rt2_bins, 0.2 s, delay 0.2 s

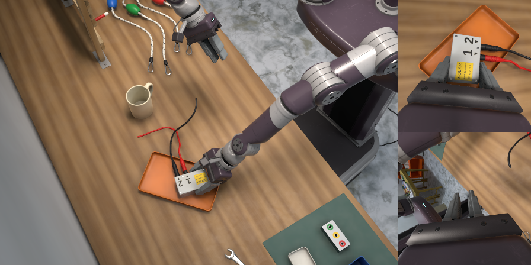R 448 -200 279, -12 63 -77, 50 -63 -60, 21. L 685 -23 28, 60 -27 -75, -41 -91 -1, 64. Camera 971 422 1350, -26 -38 -88, -77 63 -4

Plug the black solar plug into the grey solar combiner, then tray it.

0 128 128 128 128 128 128 199 128 128 128 128 128 128 109
